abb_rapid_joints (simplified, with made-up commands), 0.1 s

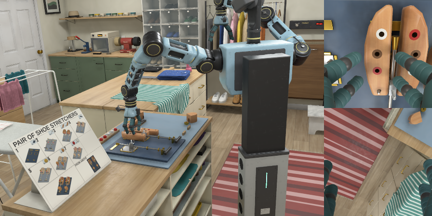R joints 134 -13 -120 35 147 -105 -45, 469 63 1375, 0 0 -100, 0 100 0, 112, tips 19 -66 131, 19 66 131, -19 66 131, -19 -66 131. L joints 26 122 -87 102 -58 35 -64, 140 629 960, -1 0 -100, 88 -47 0, 41, tips 19 29 131, 19 -28 131, -19 -28 131, -19 29 131. Torso joints 828. Base. Camera -1503 590 1605, 95 -7 -31, -9 -99 -5
T_ROB_R: MoveAbsJ [133.8,-13.4,-120.2,35.4,146.7,-104.9,-45.3], v10, fine, tool0;
T_ROB_R: g_MoveTo 111.7;
T_ROB_R: Set_thumb [18.6,-65.9,131.2];
T_ROB_R: Set_index [18.6,65.7,131.2];
T_ROB_R: Set_middle [-18.6,65.7,131.2];
T_ROB_R: Set_ring [-18.6,-65.7,131.2];
T_ROB_L: MoveAbsJ [25.7,121.8,-87.2,101.9,-58.3,34.7,-63.6], v10, fine, tool0;
T_ROB_L: g_MoveTo 40.9;
T_ROB_L: Set_thumb [18.8,28.8,131.0];
T_ROB_L: Set_index [18.6,-28.3,130.7];
T_ROB_L: Set_middle [-18.6,-28.1,130.6];
T_ROB_L: Set_ring [-18.6,28.8,131.0];
Set_torso [828.1];
Set_base [0.0,0.0,0.0];

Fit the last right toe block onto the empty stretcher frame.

T_ROB_R: MoveAbsJ [133.7,-13.5,-120.2,35.4,146.7,-104.9,-45.4], v10, fine, tool0;
T_ROB_L: MoveAbsJ [24.8,123.0,-85.2,104.8,-60.3,34.3,-60.4], v150, fine, tool0;
T_ROB_L: g_MoveTo 40.2;
T_ROB_L: Set_thumb [18.8,27.8,131.0];
T_ROB_L: Set_index [18.6,-28.3,131.7];
T_ROB_L: Set_middle [-18.6,-28.4,130.7];
T_ROB_L: Set_ring [-18.6,28.6,131.4];
Set_base [-0.1,0.0,0.0];
